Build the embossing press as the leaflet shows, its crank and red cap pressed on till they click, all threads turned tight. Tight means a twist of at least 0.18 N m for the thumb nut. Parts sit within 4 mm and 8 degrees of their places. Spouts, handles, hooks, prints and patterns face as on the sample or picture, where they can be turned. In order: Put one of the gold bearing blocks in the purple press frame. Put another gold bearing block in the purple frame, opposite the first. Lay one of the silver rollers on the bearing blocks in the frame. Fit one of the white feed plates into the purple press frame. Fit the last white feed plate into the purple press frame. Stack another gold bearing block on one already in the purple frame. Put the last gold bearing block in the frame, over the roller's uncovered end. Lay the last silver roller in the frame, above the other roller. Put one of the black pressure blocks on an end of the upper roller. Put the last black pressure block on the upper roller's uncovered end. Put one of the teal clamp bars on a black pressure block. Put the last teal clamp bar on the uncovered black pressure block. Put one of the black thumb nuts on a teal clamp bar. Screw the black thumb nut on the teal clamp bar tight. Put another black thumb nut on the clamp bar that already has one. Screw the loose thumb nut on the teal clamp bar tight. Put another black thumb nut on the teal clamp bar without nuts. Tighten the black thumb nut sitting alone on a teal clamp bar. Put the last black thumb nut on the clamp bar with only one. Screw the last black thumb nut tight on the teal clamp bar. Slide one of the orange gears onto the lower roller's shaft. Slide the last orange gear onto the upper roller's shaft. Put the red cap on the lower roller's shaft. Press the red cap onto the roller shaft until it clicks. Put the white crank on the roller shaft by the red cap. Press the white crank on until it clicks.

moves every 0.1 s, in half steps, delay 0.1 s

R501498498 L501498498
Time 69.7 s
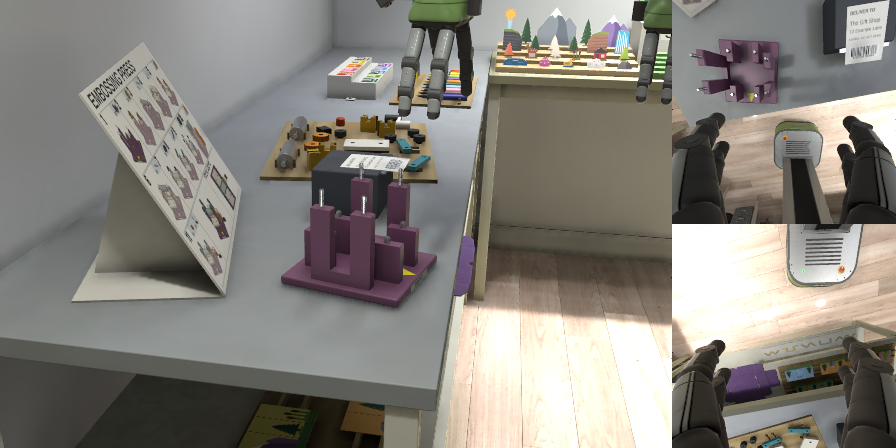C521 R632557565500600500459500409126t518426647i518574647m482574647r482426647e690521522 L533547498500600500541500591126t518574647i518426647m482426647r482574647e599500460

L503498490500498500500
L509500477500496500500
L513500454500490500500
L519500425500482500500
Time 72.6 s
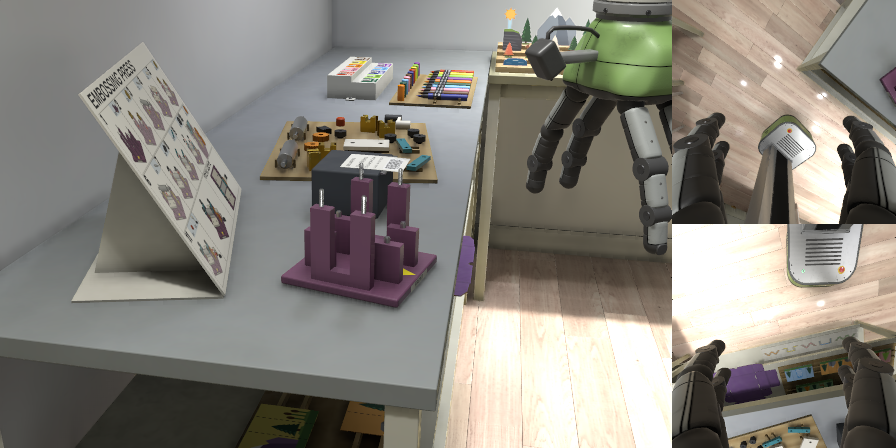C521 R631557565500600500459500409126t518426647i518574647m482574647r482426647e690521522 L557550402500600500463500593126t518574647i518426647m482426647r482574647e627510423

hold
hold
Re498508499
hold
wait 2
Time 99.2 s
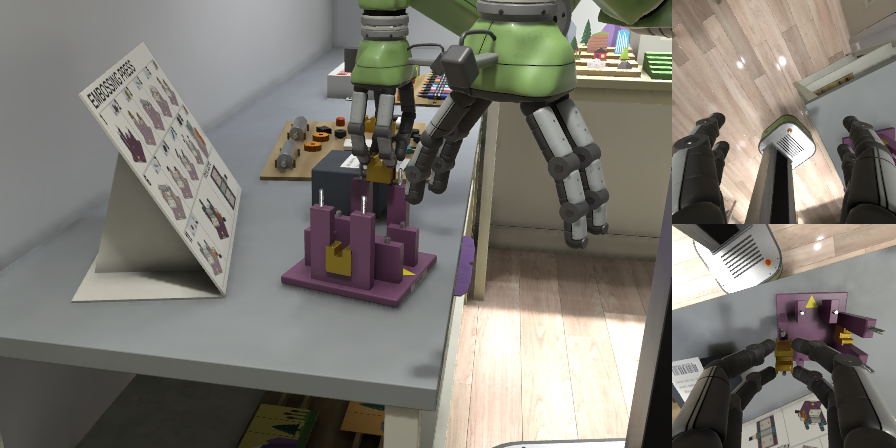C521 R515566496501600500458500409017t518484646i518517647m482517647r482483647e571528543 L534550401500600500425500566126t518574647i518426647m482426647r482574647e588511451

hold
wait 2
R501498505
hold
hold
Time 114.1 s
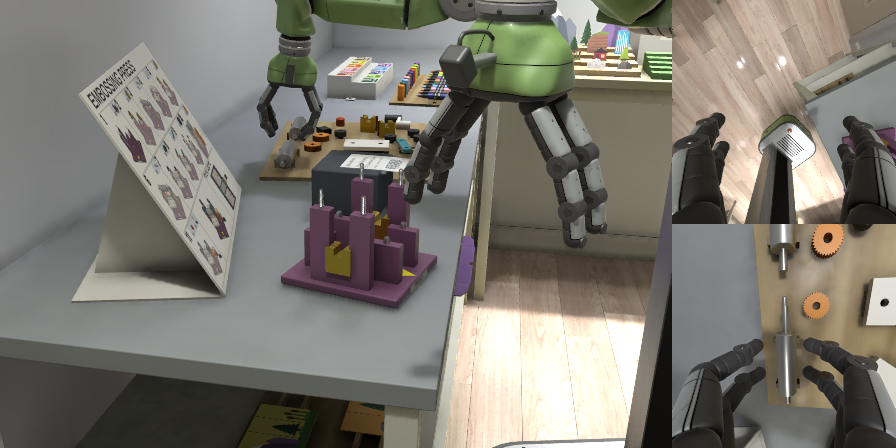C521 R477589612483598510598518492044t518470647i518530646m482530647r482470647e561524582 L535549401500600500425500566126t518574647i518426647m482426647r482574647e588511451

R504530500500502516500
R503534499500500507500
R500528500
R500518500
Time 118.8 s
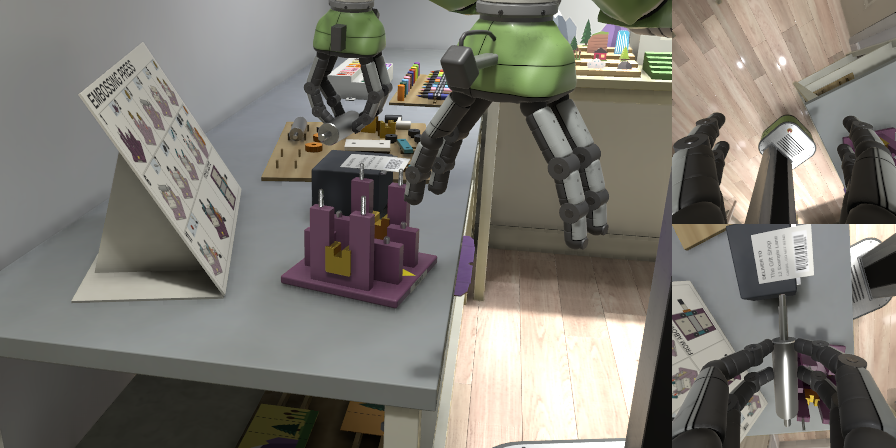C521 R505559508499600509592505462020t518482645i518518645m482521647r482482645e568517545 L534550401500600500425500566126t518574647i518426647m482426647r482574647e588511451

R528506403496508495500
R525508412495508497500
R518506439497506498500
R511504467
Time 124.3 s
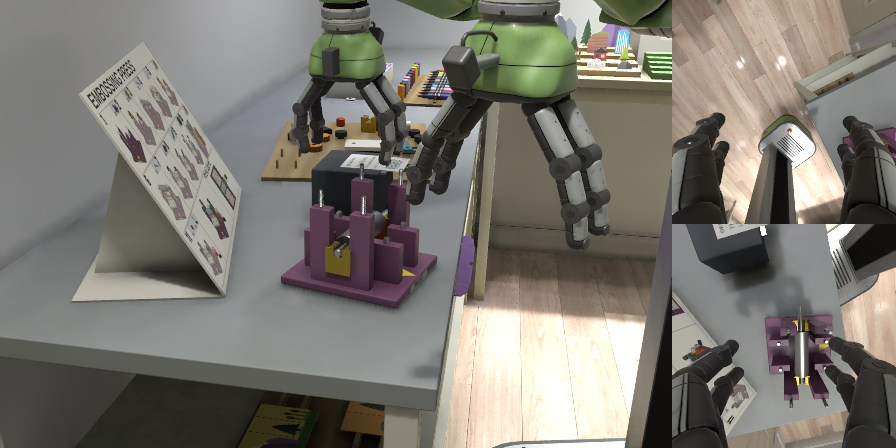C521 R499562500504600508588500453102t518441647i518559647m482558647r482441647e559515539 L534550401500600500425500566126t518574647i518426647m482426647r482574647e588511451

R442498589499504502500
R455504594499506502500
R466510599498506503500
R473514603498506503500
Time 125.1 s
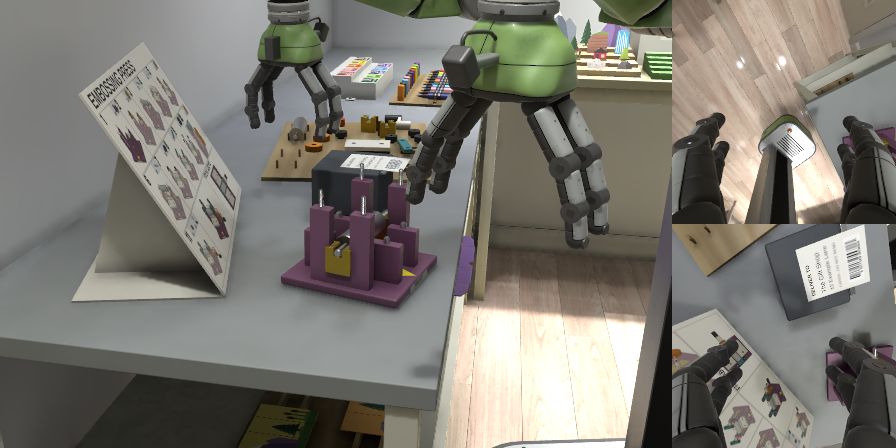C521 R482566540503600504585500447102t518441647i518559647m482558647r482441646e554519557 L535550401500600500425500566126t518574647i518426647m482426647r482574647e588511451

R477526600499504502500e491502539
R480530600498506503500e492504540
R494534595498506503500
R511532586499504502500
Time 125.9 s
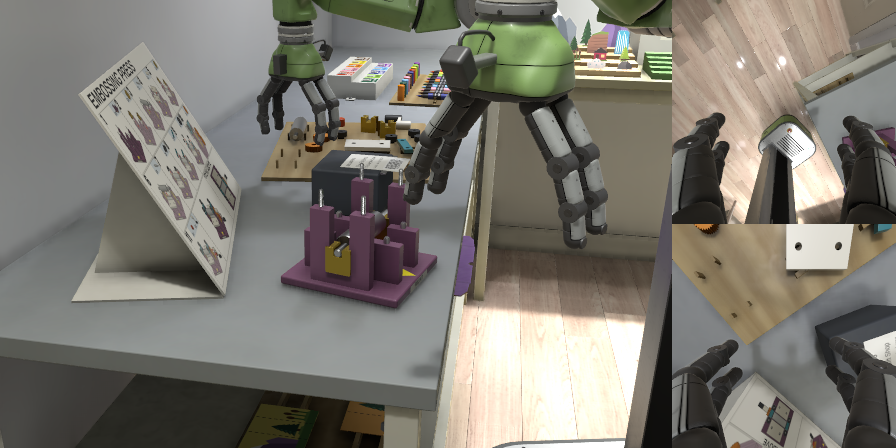C521 R488580577500600501581500441102t518441647i518559647m482558647r482441646e567527571 L534550401500600500425500566126t518574647i518426647m482426647r482574647e588511451

R592528553500502500500
R582526550498502499500
R560518536
R536510522501502498500
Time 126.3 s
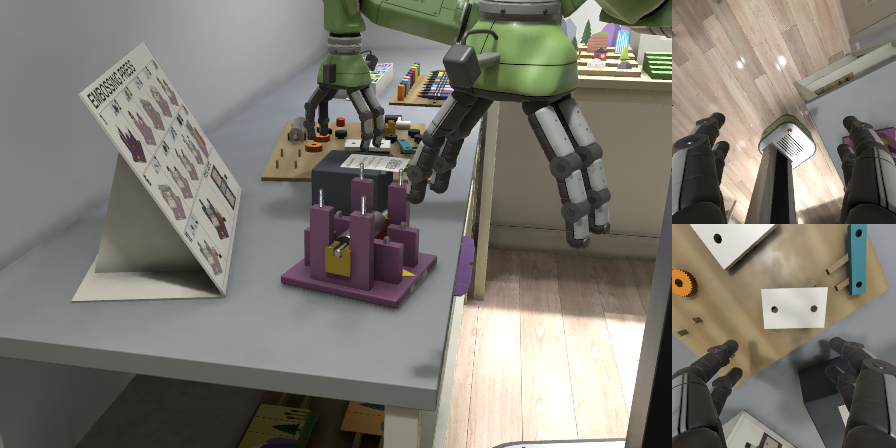C521 R507586588499600500580500440102t518441647i518559647m482558647r482441646e583532572 L535550401500600500425500566126t518574647i518426647m482426647r482574647e588511451

R517504510
hold
hold
hold
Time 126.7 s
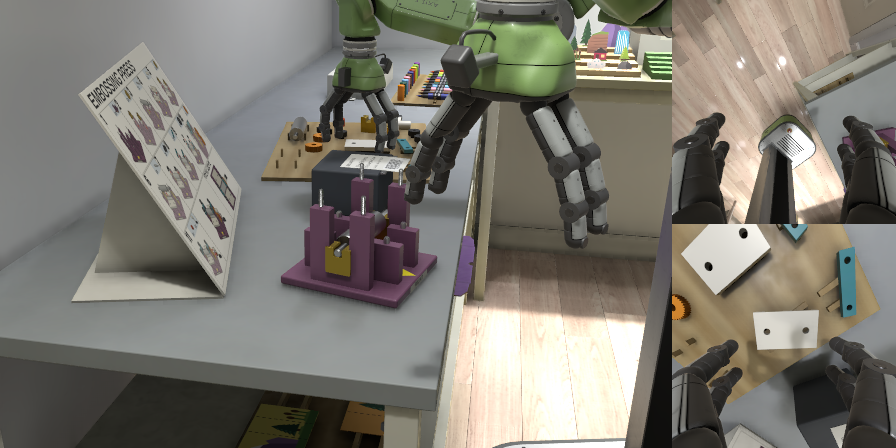C521 R510586590500600501579500439102t518441647i518559647m482558647r482441646e584532572 L534550401500600500425500566126t518574647i518426647m482426647r482574647e588511451

hold
R501500498
hold
hold
hold
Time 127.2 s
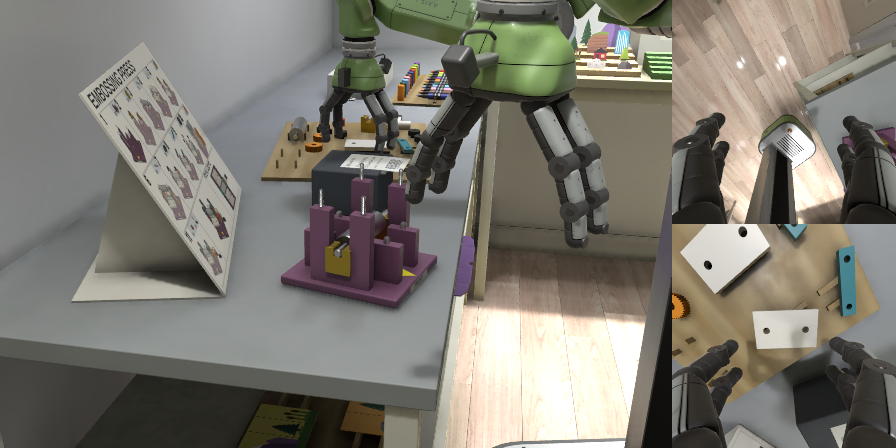C521 R510587590500600501579500439102t518441647i518559647m482558647r482441646e584532572 L534550401500600500425500566126t518574647i518426647m482426647r482574647e588511451

R503506499
R504514498
R504526498497498501500
R505534499
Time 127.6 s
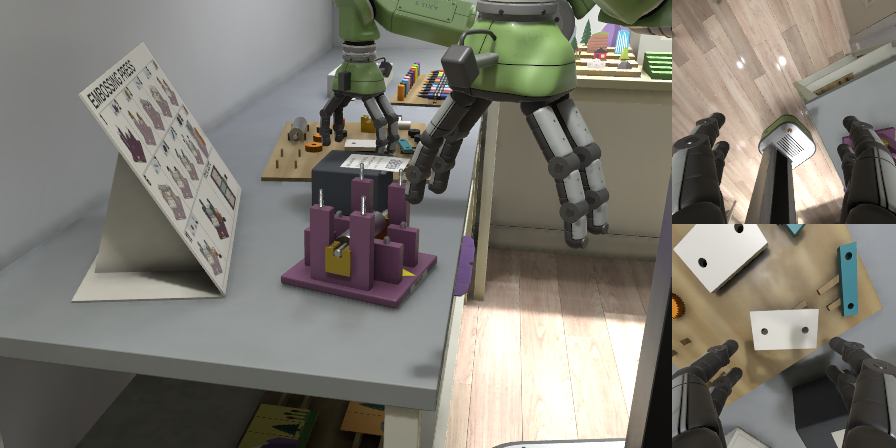C521 R510590589500600500580500440102t518441647i518559647m482558647r482441646e585533572 L534550401500600500425500566126t518574647i518426647m482426647r482574647e588511451

R505536499
R503532499
R502520501
R502510501
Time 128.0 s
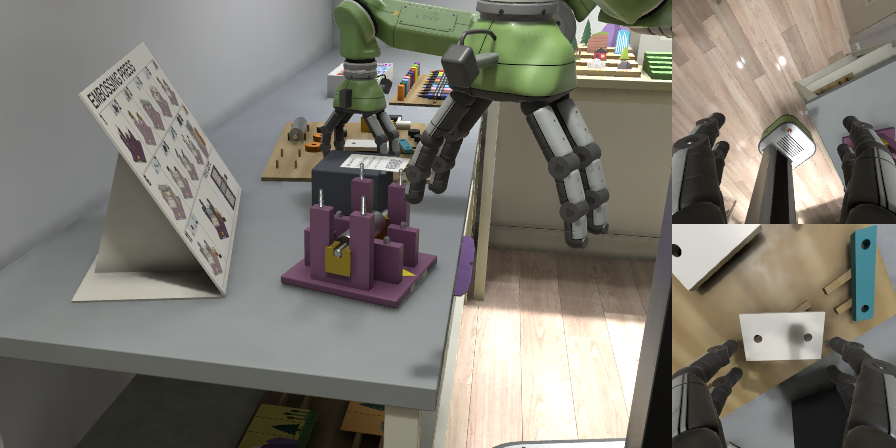C521 R510597589500600499580499440102t518441647i518559647m482558647r482441646e585534572 L534550401500600500425500566126t518574647i518426647m482426647r482574647e588511451

R502504501
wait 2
Rt500504499i500498499m500499499r500503500
Rt500506499i500493499m500493499r500505500
Rt500505500i500491500m500491500r500505500
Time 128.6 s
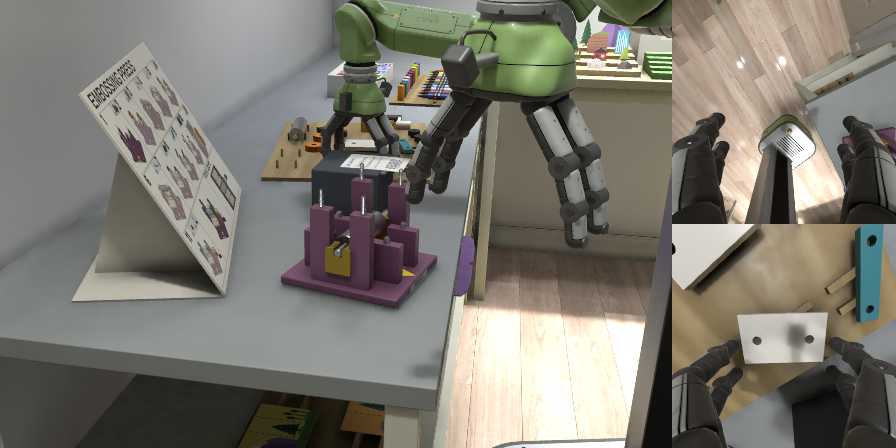C521 R510597589500600499580500440095t518445646i518556646m482556647r482443646e585535572 L534550401500600500425500566126t518574647i518426647m482426647r482574647e588511451

Ri500494500m500495500r500506500
Ri500496500m500496500r500506500
Rt500501500i500499500
Rt500504500i500490500m500490500r500509500
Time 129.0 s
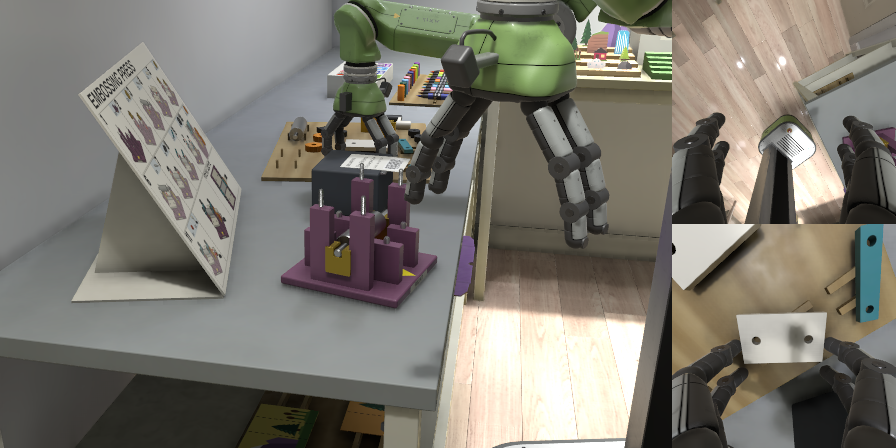C521 R510597589500600499580500440089t518446647i518551646m482550646r482450646e585535572 L534550401500600500425500566126t518574647i518426647m482426647r482574647e588511451

Rt500519500i500470497m500471497r500529498
Rt500532497i500452490m500455490r500545491
Rt500527498i500461493m500469493r500531494
Rt500519499i500473497m500497500r500504499
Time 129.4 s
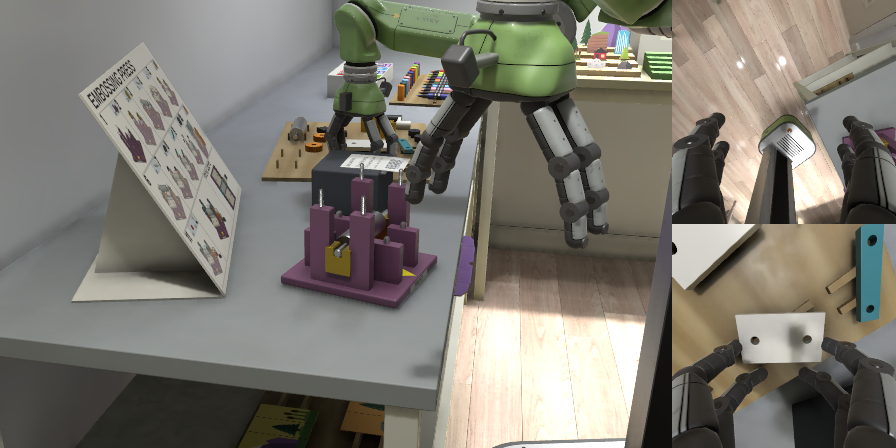C521 R510597589500600499580500440084t518447647i518547646m482512640r482487641e585535572 L534550401500600500425500566126t518574647i518426647m482426647r482574647e588511451

Rt500512500i500483499m500520506r500481505
Rt500508501i500488500m500525507r500475506
R502498501t500504500i500494500m500522503r500478503
R502486501t500502500i500496500m500515501r500484501
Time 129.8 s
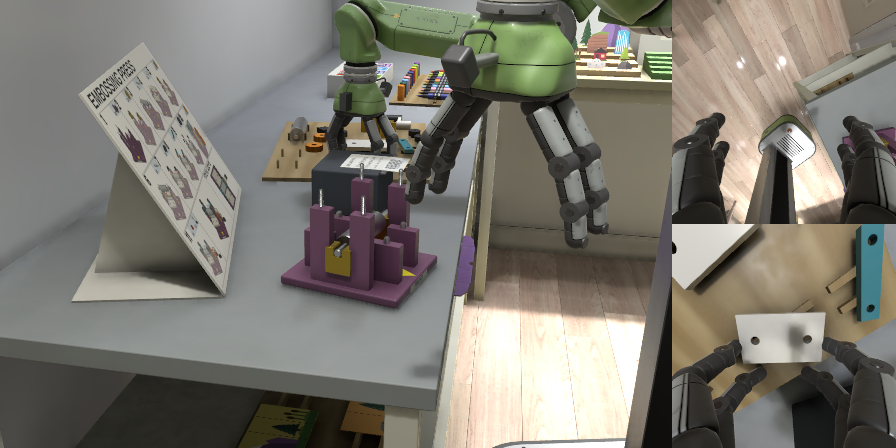C521 R510597589500600499580500440086t518446647i518549647m482534647r482464647e585535572 L534550401500600500425500566126t518574647i518426647m482426647r482574647e588511451

R501470498t500501500i500498500m500511500r500489500
R498448492500502504500i500498500m500508500r500493500
R492434481499508509500t500500501i500499501r500495500
R488436465500514516500m500504500r500496500
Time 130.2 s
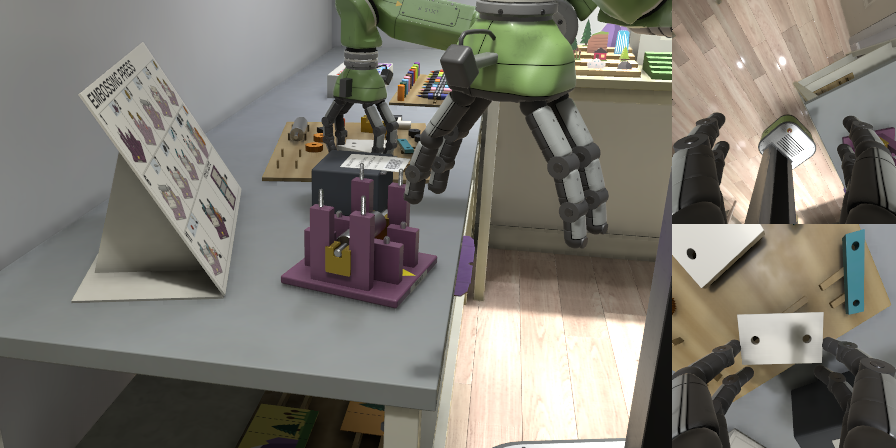C521 R509585586495600500577504437089t518445647i518550647m482546647r482453647e587533571 L534550401500600500425500566126t518574647i518426647m482426647r482574647e588511451

R482444452499520521500i500499500
R480448444497524524500t500506500i500494500m500497500r500503500
R478452440496524526500i500500499m500502499r500499499
R482460438493524519500m500502500
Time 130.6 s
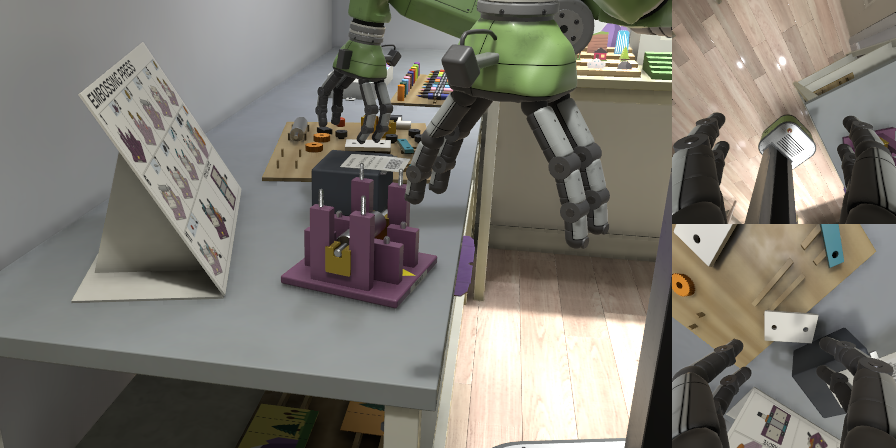C521 R504576575479598501565515426081t518449647i518547647m482546647r482453647e592534569 L535550401500600500425500566126t518574647i518426647m482426647r482574647e588511451

R486464433491526511500
R495468427491528499500i500501500r500499500
R501472421490530489500
R500476418489530484500
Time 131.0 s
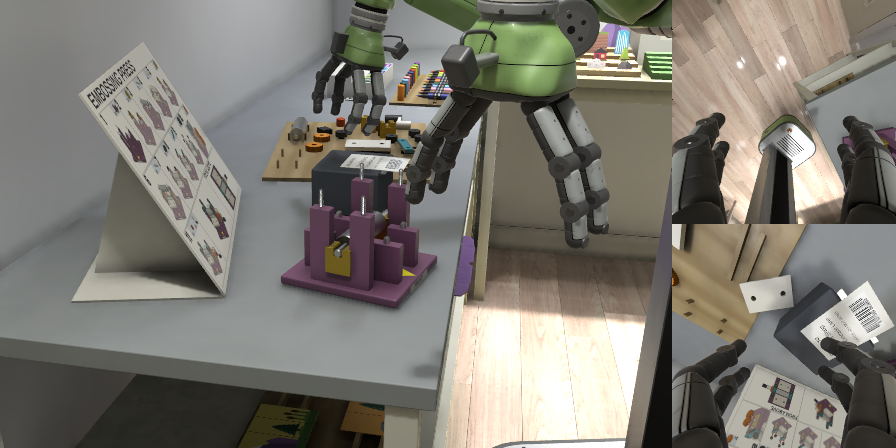C521 R503569559478598500547511413082t518451647i518549646m482549647r482451646e589533567 L534550401500600500425500566126t518574647i518426647m482426647r482574647e588511451

R499478420490530482500
R495476420492532481500
R489476421496532484500
R486476422498530485500
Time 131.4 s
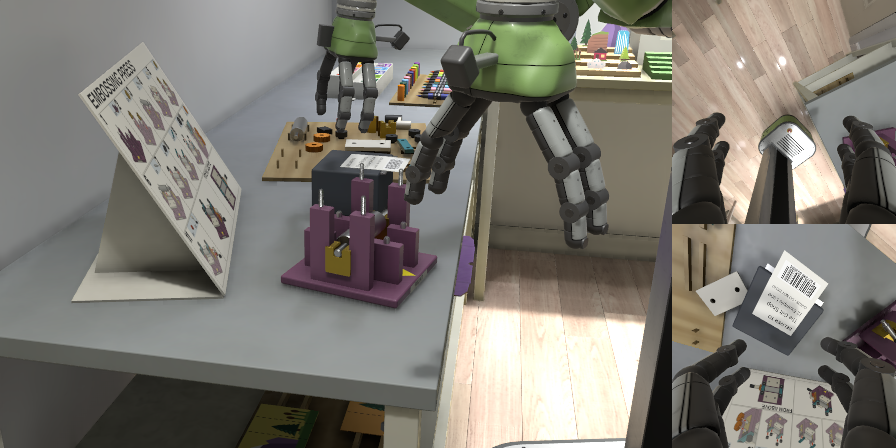C521 R501564541490600499525501403082t518451647i518549646m482549647r482451646e577528561 L534550401500600500425500566126t518574647i518426647m482426647r482574647e588511451

R486480419499532486500
R485486416500534488500e446468458
R486492415500534493500e458476458
R485498412497534498500e465482458
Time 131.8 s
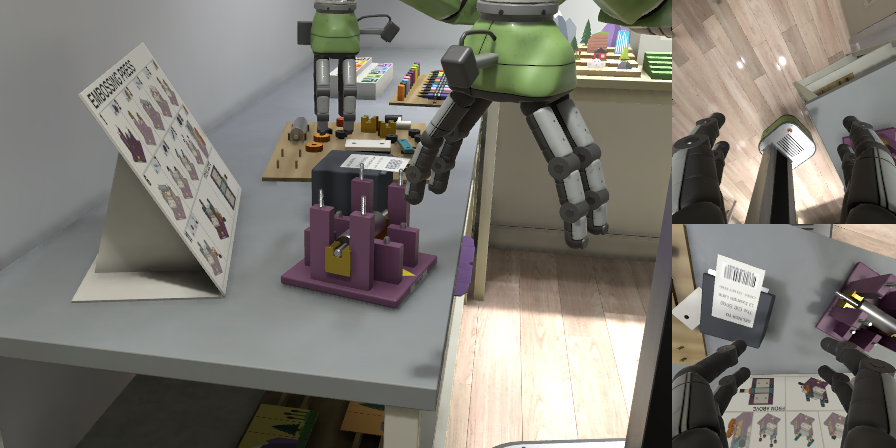C521 R498561520500600501497501400082t518451647i518549646m482549647r482451646e566522552 L534550401500600500425500566126t518574647i518426647m482426647r482574647e588511451

R485502412497536501500
R485504412499536502500
R484506411499536502500
R485510416497534501500
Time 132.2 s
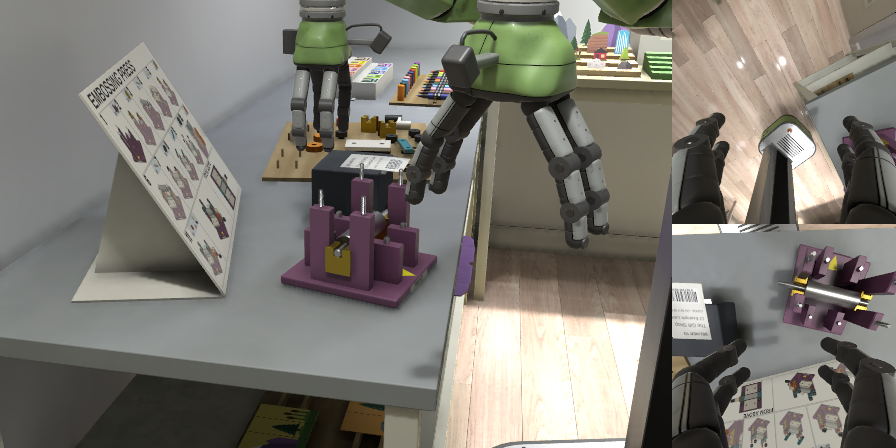C521 R495562502500600501473501404082t518451647i518549646m482549647r482451646e558519541 L534550401500600500425500566126t518574647i518426647m482426647r482574647e588511451

R487510425496530502500
R492510448496522502500
R495508474498512503500
R500504493
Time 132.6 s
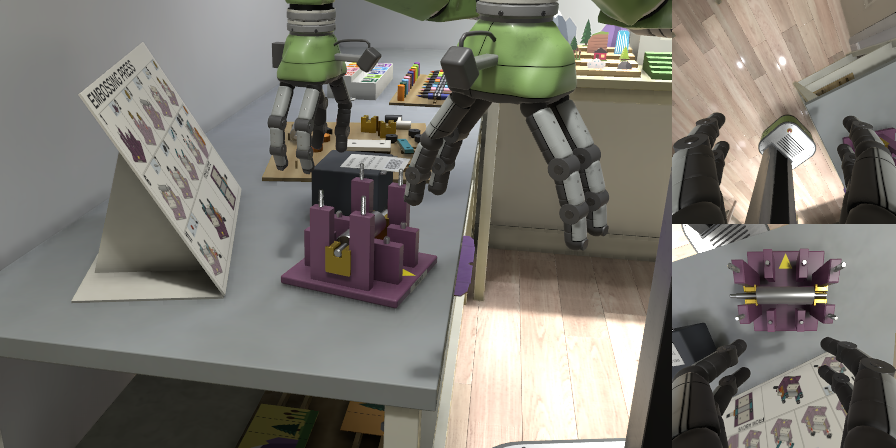C521 R492565489499600501457500410082t518451647i518549646m482549647r482451646e554516534 L534550401500600500425500566126t518574647i518426647m482426647r482574647e588511452

R502500501497500501500
hold
hold
hold
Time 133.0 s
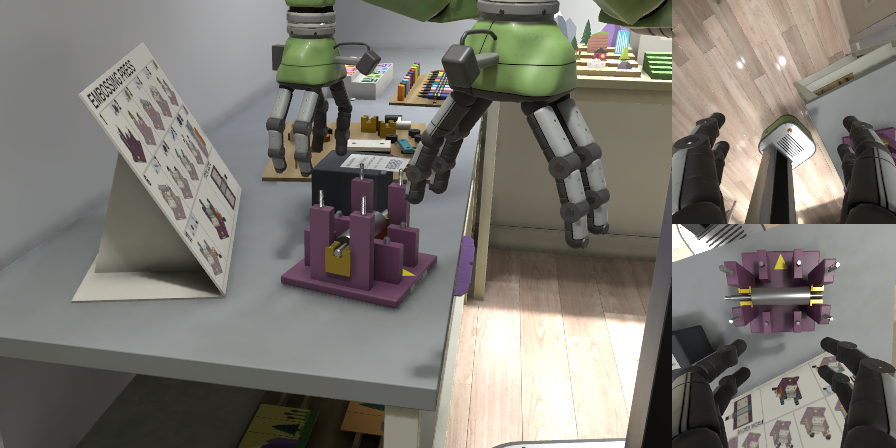C521 R492565489499600500457499410082t518451647i518549646m482549647r482451646e554516534 L534550401500600500425500566126t518574647i518426647m482426647r482574647e588511452

hold
R502498504
hold
hold
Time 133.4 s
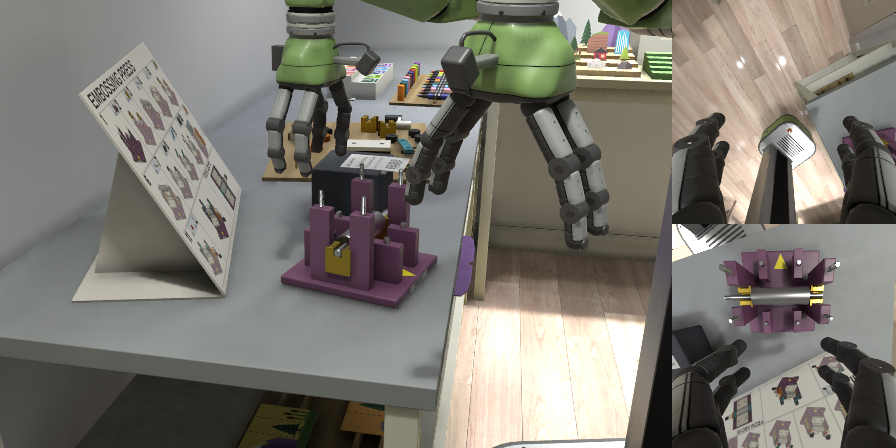C521 R492565489499600500457499410082t518451647i518549646m482549647r482451646e554516534 L534550401500600500425500566126t518574647i518426647m482426647r482574647e588511451

hold
R503494514502500501500t500495500i500506500m500506500r500495500
R504490528t500490500i500510500m500510500r500490500
R506486555503496502500r500491500
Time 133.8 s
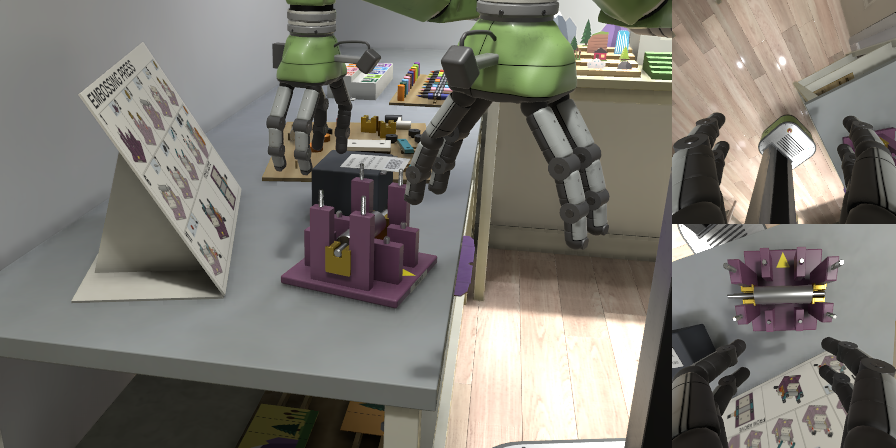C521 R492563494499600501457500410096t518444647i518556647m482556647r482444647e555517536 L534550401500600500425500566126t518574647i518426647m482426647r482574647e588511451

R510484581504494505500
R511486598506494506500
R513488606507494504500
R512488608507494504500
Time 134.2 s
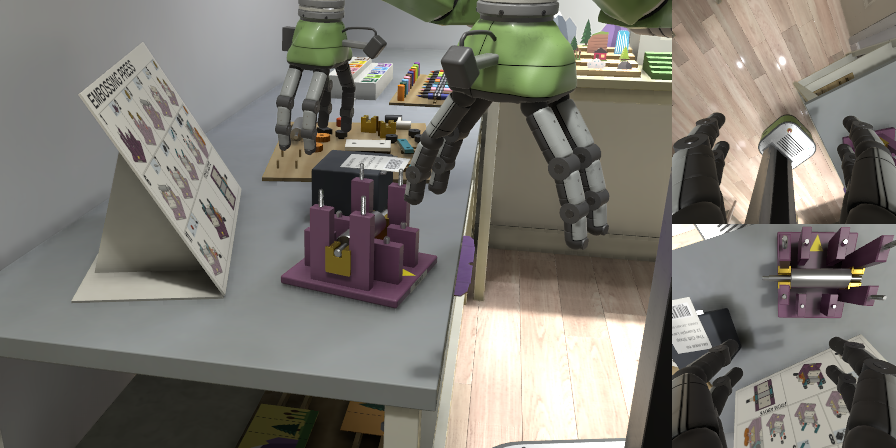C521 R494561512495600503461501408102t518441647i518559647m482559647r482441647e562522546 L535550401500600500425500566126t518574647i518426647m482426647r482574647e588511451

R511490609509494505500
R511494609510492503500
R509496608510492503500
R505502608509494505500
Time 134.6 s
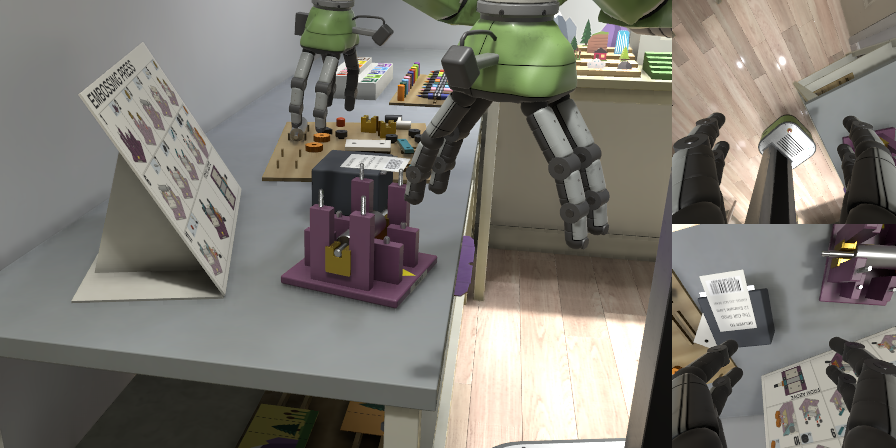C521 R496559538490599509466505406102t518441647i518559646m482559647r482441647e569525556 L534550401500600500425500566126t518574647i518426647m482426647r482574647e588511451

R501512606509494505500
R494524604510494503500
R488532600508494502500
R486538597507494504500
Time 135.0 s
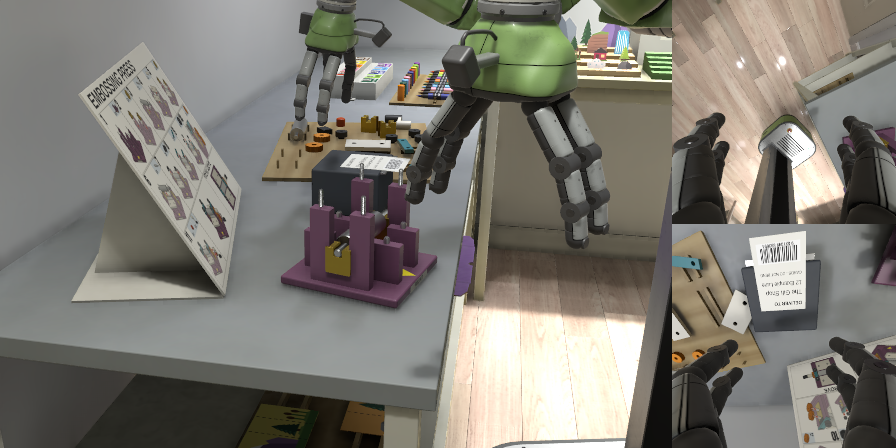C521 R494565560487598513471509405102t518441647i518559646m482559647r482441647e573528563 L534550401500600500425500566126t518574647i518426647m482426647r482574647e588511451

R486540597509494505500
R491542597509494505500
R497540594506494506500
R514540590507496504500
